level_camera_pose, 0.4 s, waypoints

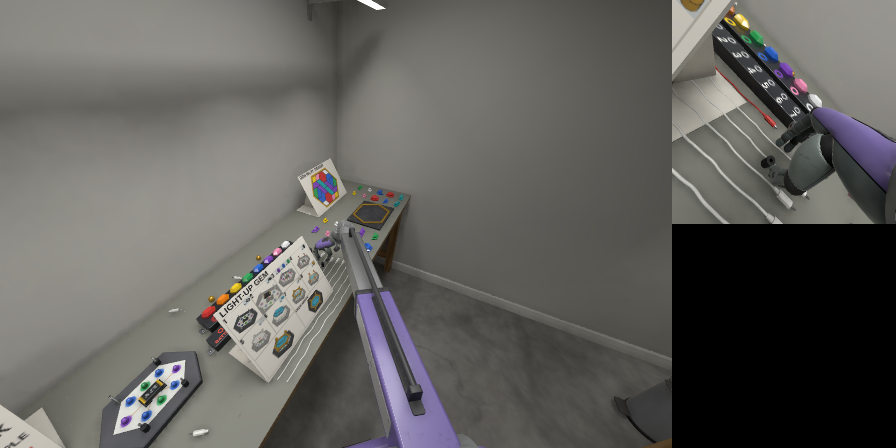R -66 788 826, 0 100 0, -95 0 31, 28, tips 15 26 122, 24 69 123, 7 70 123, -9 31 78, -18 32 70. Base. Camera 1703, 0 57 82, 100 0 0
R484697456500600500405500531028t500500500i500500500m500500500r500500500l500500500 B500500500

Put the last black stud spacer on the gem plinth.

R483705457500600500405500531028i500501500r500500499
